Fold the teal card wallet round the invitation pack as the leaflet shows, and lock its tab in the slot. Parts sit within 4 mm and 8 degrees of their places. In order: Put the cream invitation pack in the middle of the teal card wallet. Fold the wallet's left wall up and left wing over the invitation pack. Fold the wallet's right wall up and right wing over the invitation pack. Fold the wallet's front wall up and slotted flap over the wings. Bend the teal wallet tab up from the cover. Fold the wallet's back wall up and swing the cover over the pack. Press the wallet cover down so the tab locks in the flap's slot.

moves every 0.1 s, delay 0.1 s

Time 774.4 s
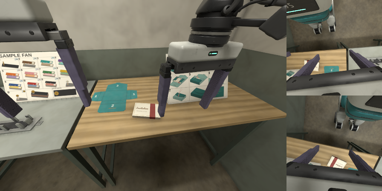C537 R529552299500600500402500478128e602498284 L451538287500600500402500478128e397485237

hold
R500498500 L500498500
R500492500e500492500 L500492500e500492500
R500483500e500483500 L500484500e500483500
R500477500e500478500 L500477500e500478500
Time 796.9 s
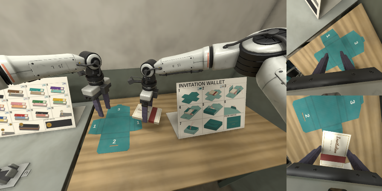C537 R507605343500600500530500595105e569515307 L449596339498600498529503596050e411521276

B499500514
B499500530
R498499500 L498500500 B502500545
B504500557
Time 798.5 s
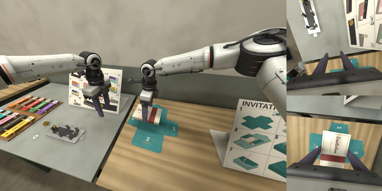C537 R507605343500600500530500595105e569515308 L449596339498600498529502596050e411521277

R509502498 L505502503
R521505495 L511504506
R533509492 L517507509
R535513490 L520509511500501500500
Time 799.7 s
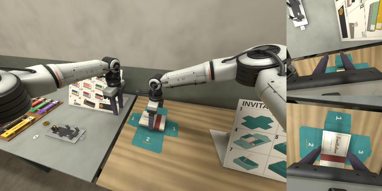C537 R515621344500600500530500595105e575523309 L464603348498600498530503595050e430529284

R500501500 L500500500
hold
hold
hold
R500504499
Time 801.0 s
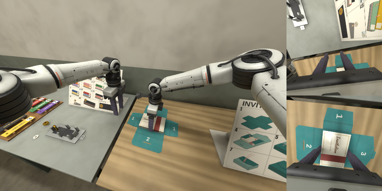C537 R515626344500600500530500595105e574526310 L464603348498600498530503595050e430529284

R500500500500500499513
hold
hold
hold
R500501500500500500500
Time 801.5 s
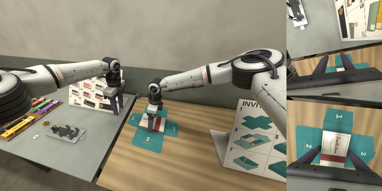C537 R515626344500600500530500595118e573526310 L464603348498600498530503595050e430529284

hold
R500497500e499495499
R500492500
R500487500
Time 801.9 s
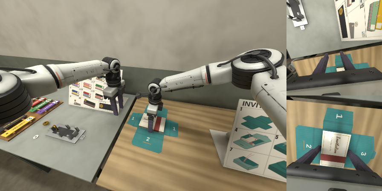C537 R515624344500600500530500595118e573524310 L464603348498600498530503595050e430529284

R500483500
R501485500500505500500
R502492501500515500500
R504499502501527500500
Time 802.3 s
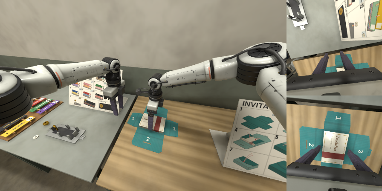C537 R515619344500600500540500592118e574521309 L464603348498600498530503595050e430529284

R506500503501538501500e508502499
R507500503501544501500
R507500503501546501500e508503499
R507500503501547502500e510505499
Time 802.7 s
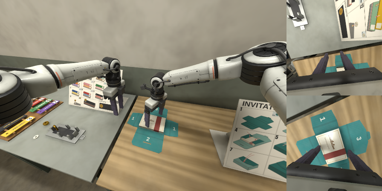C537 R518619345500600502581499558118e577522308 L464603348498600498530503595050e429529284

R507500503500547502500e509501498
R507500503500547502500
R507500504501547502500e508502498
R507500503501547502500e509504498
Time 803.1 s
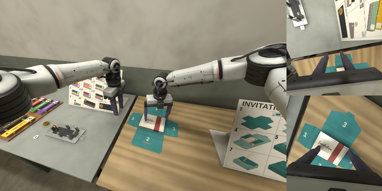C537 R521619347498600504598503483118e581522307 L464603348498600498530503595050e430529284

R507500503500547503500e506499498
R507500504500547503500e506499498
R506500503500547503500e507504499
R506500503500541503500e507504499
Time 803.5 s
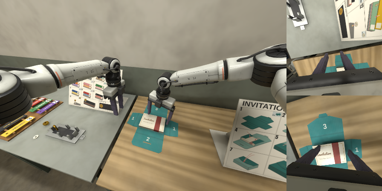C537 R524619348497600505570506429118e584523307 L464603348498600498530503595050e430529284

R505500503500532502500
R503500501499522501500
R502500500500512501500
R501500500500506501500
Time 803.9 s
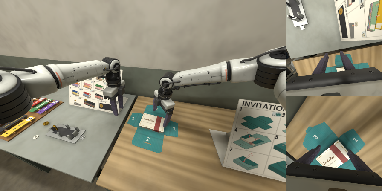C537 R526619349497600506533507406118e586523306 L464604348498600498530503595050e430529284

hold
hold
R500500500500500500500
hold
hold
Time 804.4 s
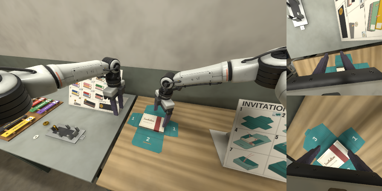C537 R526619349496600506530507405118e586523306 L464603348498600498530503595050e430529284

R500500502500499499482 L502507499
R500500503 L505515499
L508523498
L510529497
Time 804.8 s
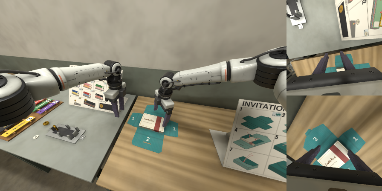C537 R526619350497600506530507405118e585523306 L466609348498600498530503595050e431532285

R500502500 L510532496500500501500
R500505500 L509531498
R500507500 L507526499
R500507500 L503520499
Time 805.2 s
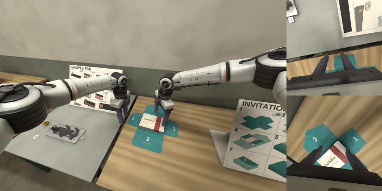C537 R526621350497600506530507405100e585524306 L470623347497600498530503595050e434538286

R500506500 L501513500
R500507501 L500509500
R500510501 L500508500
R500512500 L500507501
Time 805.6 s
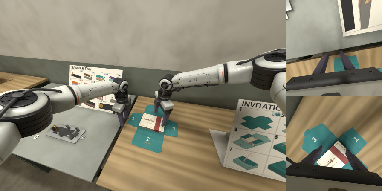C537 R526622350497600505530506405100e584525308 L470627347497600498530502595050e434541287

R500512500 L500507501500500500500
L500508501
R500512501
hold
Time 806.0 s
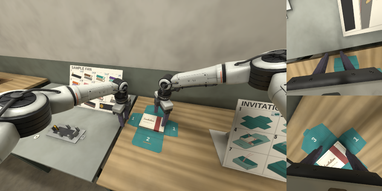C537 R526622351498600504531505405099e584526308 L471627347498600500530501595049e433541287

hold
L504505499
L507503498498501501500
R500512501503500501500 L508502498
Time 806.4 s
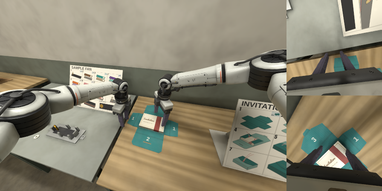C537 R526622350498600504531504405100e584525308 L471626347497600499530502595050e434541287

L507501499
L504499499499501499500
L503497500
L501497501
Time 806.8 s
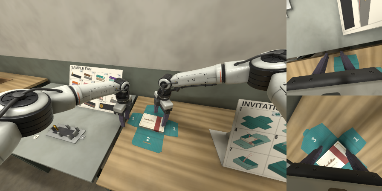C537 R526622350498600503531504405100e584525308 L472626346497600499530502595050e435540287

L498499501
L498503501
L500506501
L503504500
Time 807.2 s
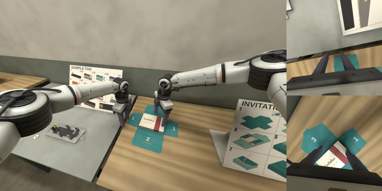C537 R526622350498600504531504405100e583525308 L471626347497600498531502595050e434541287

L505501500
L505499500499500497500
L505496500498500494500
L505494500498500493500
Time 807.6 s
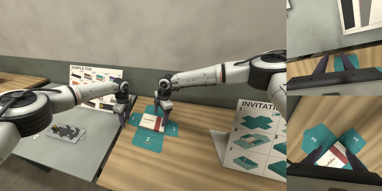C537 R526622350498600504531504405100e584525308 L472625346502600497530502595050e433541286

L506493499498500494500
L507492499498501494500
L508492499498501494500
L509493499498500494500
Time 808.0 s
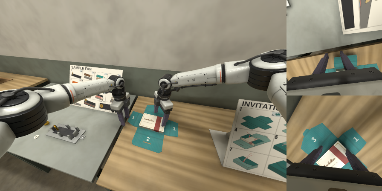C537 R526622350498600504531504405100e584525308 L474622346509599495530502595050e431540286

L510494498498500495500
L511502498500501500500
L513511497501501505500
L517516495502501507500
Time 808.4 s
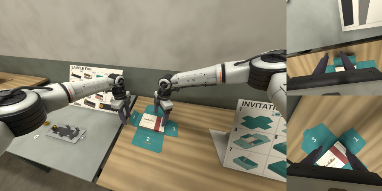C537 R526622350498600504531504405100e584525308 L476622346508600496530502595050e432540286

L517518494502501508500
L510512497501501507500
L506506499
L505503500500500501500
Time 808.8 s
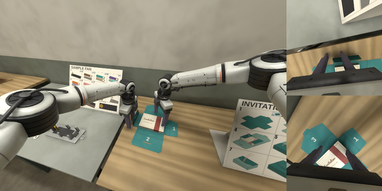C537 R526622350498600504531504405100e583525308 L481626343499600498531502595050e438541287

L505502499
L504500500
L503498500
L503495500
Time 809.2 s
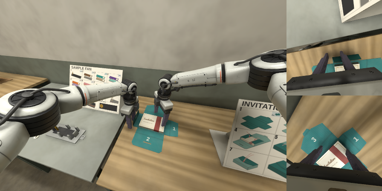C537 R526622350498600504531504405100e584525308 L482626343499600498530502595050e439540287

L504494500499501498500
L505494499498501496500
L506494499498500495500
L508494499498500494500
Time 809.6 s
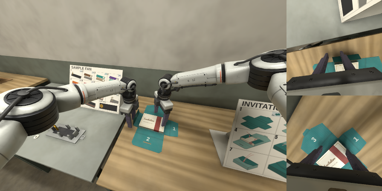C537 R526622350498600504531504405100e584525308 L483623343502600497530502595050e438539287

L509494498498500493500
L509497498497501493500
L510499497497501494500
L511501497
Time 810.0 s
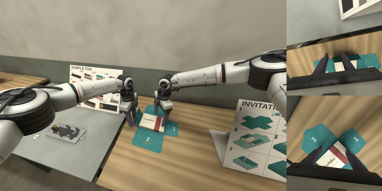C537 R526622350498600504531504405100e584525308 L486621342511599495530502595050e435540287

L512502497
L511504496
L510505497498501499500
L507506498498501498500
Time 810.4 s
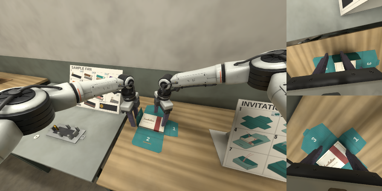C537 R526622350498600504531504405099e584525308 L489619342512599495530501595050e436539287

L505506498498501497500
L502505500500500496500
L501501500503500495500
L503499499506501495500
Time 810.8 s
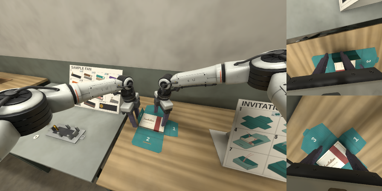C537 R526622350498600504531504405100e583525308 L491620341520598499530495595050e431539286

L506497498507501494500
L509497498508501492500
L510499499509501492500
L511501498509501492500
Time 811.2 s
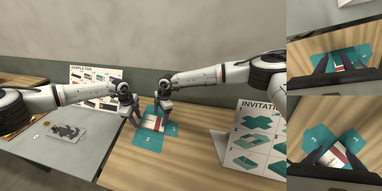C537 R526622350498600504531504405100e584525308 L494619340529595510530482593050e421538284

L512501498509501492500
L512502497509501493500e486497495
L511502496509501494500
L511502497510501495500
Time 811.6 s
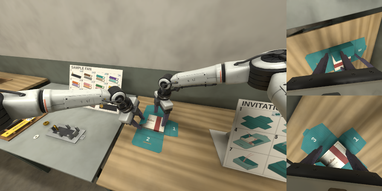C537 R526622350498600504531504405100e583525308 L499619338539589524528463588050e415537282

L510503498510500496500
L507505500510500497500
L503506501508500497500
L498505501505500498500
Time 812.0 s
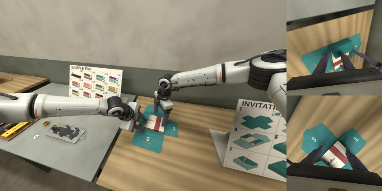C537 R526622350498600504531504405100e583525308 L502620338543583536526451583050e412536281

L494504502
L494503502
L497504502
L499507501
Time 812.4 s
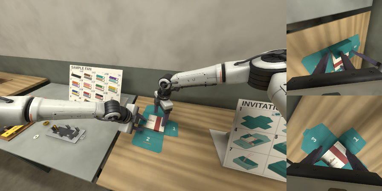C537 R526622350498600504531504405100e583525308 L500621338544582537526449582050e410536280

L500509501
L500511501e502503501
L500512501e504503502
hold
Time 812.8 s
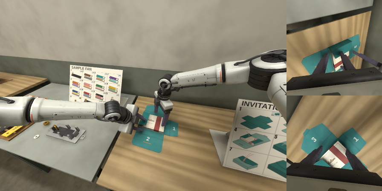C537 R526622351498600504531505405099e584526308 L500621338544582537526449582050e411536281

hold
hold
R500506501
R500501501 L500512501500500500500
R500497501
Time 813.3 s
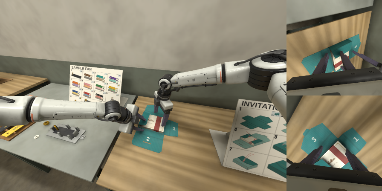C537 R526622350498600505531505405099e584525308 L500621338544582537526449582049e411536280

R502493501
R509492500501500500500
R519494498500500499500
R532498495499500498500e527503489
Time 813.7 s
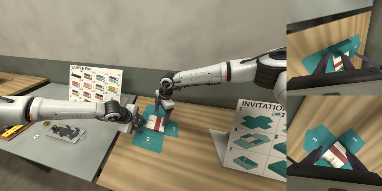C537 R529619349498600506531507405100e588523306 L500621338544582537526449582050e411536280

R542500494499501497500e532505486
R546503492499501497500e532505484
R543504493499500497500e531511484
R529511495499500498500e520513490
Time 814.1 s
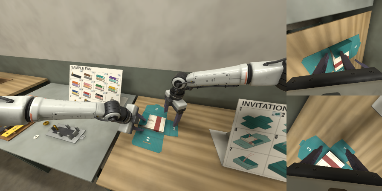C537 R548619346502600506530505405100e603526299 L500621338544582537526449582050e411536280

R516517498499500498500e508511497
R505517501e499506502
R501514501
R500510501
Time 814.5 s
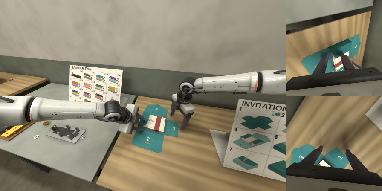C537 R552624345504600505530504405100e604530298 L500621338544582537526449582049e411536280

R500508501
R499505502
hold
R499504501
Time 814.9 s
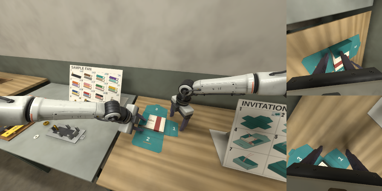C537 R552626345504600504531503405100e604530299 L500621338544582537526449582050e411536280

hold
hold
R495503503500501501500
R491503504
R492501504
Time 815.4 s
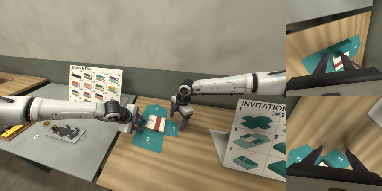C537 R551626345504600504530502405100e602530300 L500621338544582537526449582050e410536280

R495500503
R497498502
R497496502
R500497501
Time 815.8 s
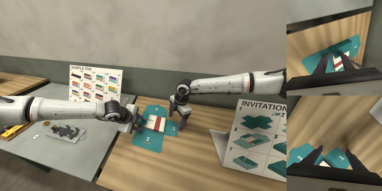C537 R551625346504600504531503405100e602530300 L500621338544582537526449582049e410536280

R502499500
R502503500
R501506502
R498505503
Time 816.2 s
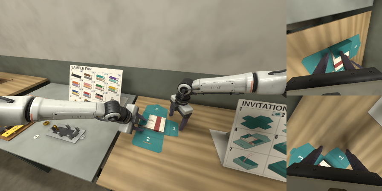C537 R551626345504600504530503405100e603530299 L500621338544582537526449582049e411536280

R495501503
R495498502501500503500
R495494502502500506500
R495491502502500507500
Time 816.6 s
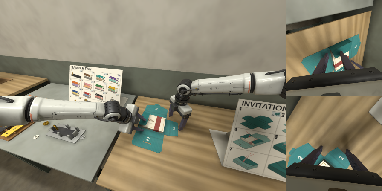C537 R551626346502600505530504405100e604530298 L500621338544582537526449582049e410536280

R494491503502500506500
R493491503502501506500
R493490503502501507500
R492490503502500507500
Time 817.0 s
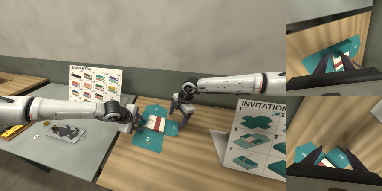C537 R550621346494600508530509405100e609530295 L500621338544582537526449582049e410536280

R491493503501500506500
R489503504500501501500
R487513505499502495500
R485518506497501492500
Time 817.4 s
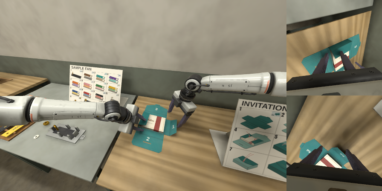C537 R546620347491599509530511405100e606530297 L500621338544582537526449582050e410536280

R486518506497501492500
R490513504499501494500
R494508503500501496500
R495504503
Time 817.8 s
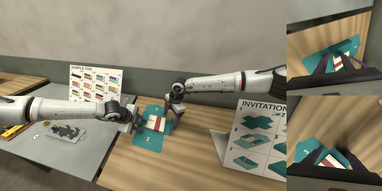C537 R541626349502600505530505405100e596531304 L500621338544582537526449582049e411536280

R495501503
R495499503
R497496502500500501500
R497494502500500502500
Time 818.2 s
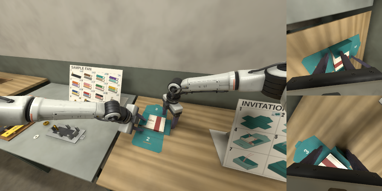C537 R540626349503600505530504405100e594531304 L500621338544582537526449582049e410536280

R497494502501500503500
R496493503501500504500
R496492503501500505500
R495493503502500506500
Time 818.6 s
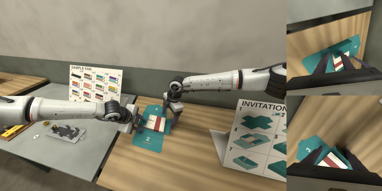C537 R539622349498600506530507405100e597530303 L500621338544582537526449582049e411536280

R495493503502500506500
R494495503501500506500
R494498503501500505500e504497497
R493500503e499497500
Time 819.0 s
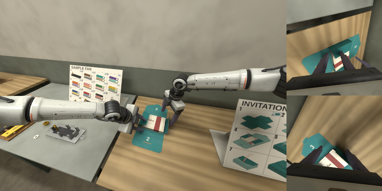C537 R536619350489599509530512405100e600529301 L500621338544582537526449582049e410536280

R491501504
R492501504
R494502503
R496501502501500502500
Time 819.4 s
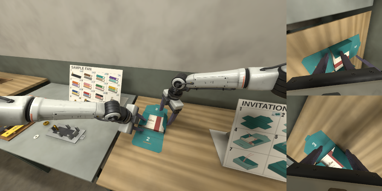C537 R534619351489599509530512405100e598529302 L500621338544582537526449582049e411536280

R496500502501499504500
R496497503501495503500
R494495504501491500500
R491494505501489498500
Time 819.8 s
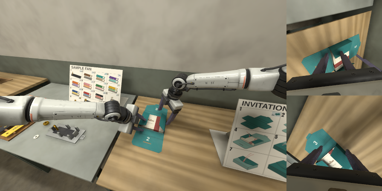C537 R531618352486598510536515408100e598529302 L500621338544582537526449582049e410536280

R489494506501487497500
R487495506501486496500
R486497506501485496500
R486499506501483496500
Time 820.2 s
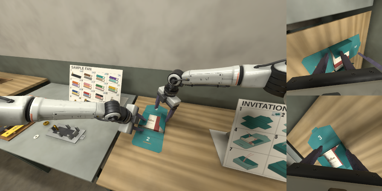C537 R526615354489599509556514418100e592528305 L500621338544582537526449582049e411536280

R487501505501482495500
R489502503501482494500
R490503503500483495500
R490504502500483496500
